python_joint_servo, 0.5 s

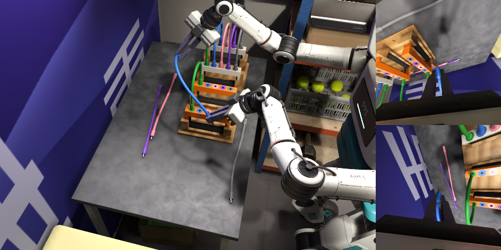R joints 77 18 -17 55 30 -93 -57, 737 -303 280, 58 9 -81, -73 49 -47, 13. L joints 96 10 -94 90 55 -68 68, 596 -77 190, 65 -22 -72, 36 93 4, 13. Torso joints 301. Base. Camera 582 736 1120, 8 -63 -77, -99 -12 0
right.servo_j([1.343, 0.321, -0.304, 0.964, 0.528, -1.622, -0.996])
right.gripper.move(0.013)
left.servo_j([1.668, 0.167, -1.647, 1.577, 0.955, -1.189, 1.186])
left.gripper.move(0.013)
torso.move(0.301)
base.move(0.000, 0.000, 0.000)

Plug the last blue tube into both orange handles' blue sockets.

right.servo_j([1.140, 0.392, -0.137, 1.269, 0.536, -1.619, -0.699])
right.gripper.move(0.000)
left.servo_j([1.627, 0.130, -1.681, 1.593, 0.704, -1.147, 1.341])
left.gripper.move(0.000)
